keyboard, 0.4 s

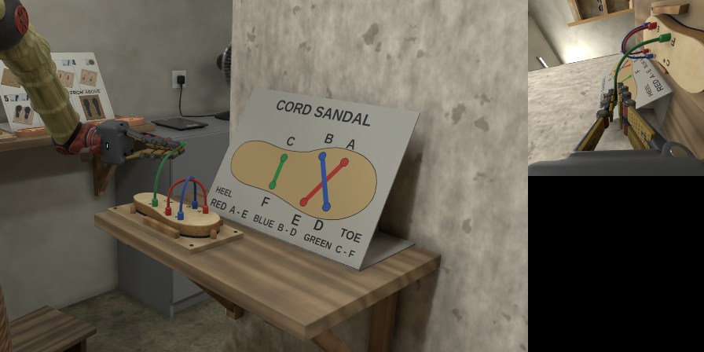R -186 266 1159, 92 -3 -40, 8 99 11, 4. Camera 407, 1 26 96, 100 -4 0

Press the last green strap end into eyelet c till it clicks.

> d5 f33 w1 k30 e2 j16 x4
